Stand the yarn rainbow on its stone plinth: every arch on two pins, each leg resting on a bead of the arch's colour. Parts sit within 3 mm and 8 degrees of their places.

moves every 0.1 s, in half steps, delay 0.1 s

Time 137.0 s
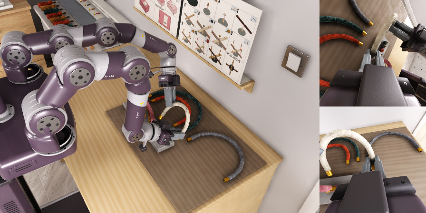C542 R525720449577550539549492413015e482622428 L516714485508579439445453431016e452636502

hold
hold
R498496499501500498514
hold
R498498499
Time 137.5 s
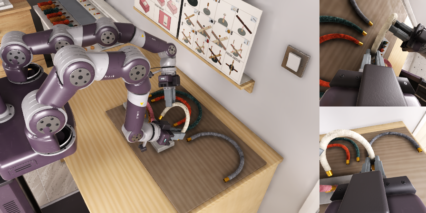C542 R525720449577550539549491413029e482622428 L516714485508579439445453431016e452636502

hold
R492494497
R479486492
R484468488499502506500 L495496504502500497500
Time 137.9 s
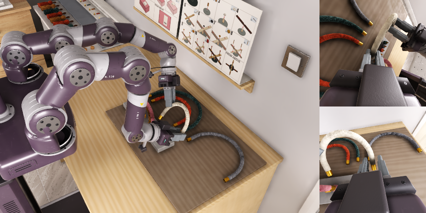C542 R524719448577550539549492413029e482621427 L516714485508579439445453431016e452636502

R503446488495506516503 L488496511504498493500
R525436494494508525500 L479492522508498486500
R539438505493508531500 L469490535514498478500
R547444515490506534500 L456484543519498474500
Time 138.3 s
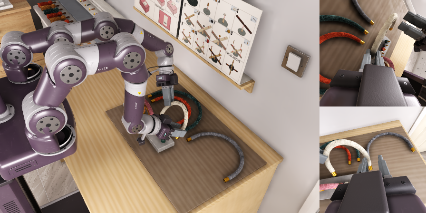C542 R527708447571561534546495412032e477602423 L513713488515581443442461429016e450624504

R549452524489506536500 L444478545521498471500
R543466534488504535500 L439474542521498471500
R534482545487500536500 L434472534521498471500
R520502555488498538500 L434470523521498471500
